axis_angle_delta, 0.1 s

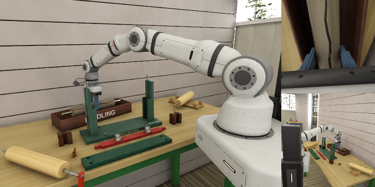R 545 -556 66, 1 0 -100, 53 -85 1, 50. Base. Camera 449 494 390, -15 -96 -24, -99 16 -2

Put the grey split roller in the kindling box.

position: -0.1 0.0 -2.3; gripper: 4.0
base: 0.0 0.0 0.0
